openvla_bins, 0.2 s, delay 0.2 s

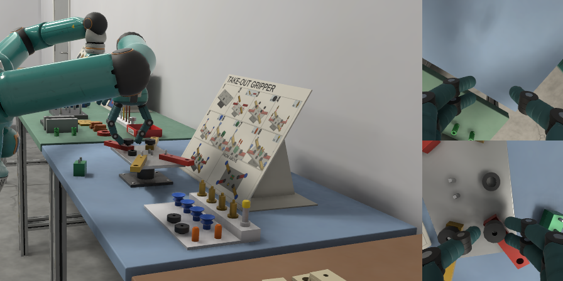R -212 -7 1391, -5 98 20, -95 1 -31, 30, tips 0 -24 146, 12 23 146, -12 23 146. L -363 -124 1677, -5 98 19, -56 13 -82, 41, tips 0 30 145, 12 -29 146, -12 -29 146. Base. Camera 1217, 5 -98 -19

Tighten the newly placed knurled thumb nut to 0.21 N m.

128 128 128 132 48 112 30 128 130 128 128 121 128 128 123 128 128 128 128 128 128 128 83 128 128 128 128 128 128 128 128 128 128 128 128
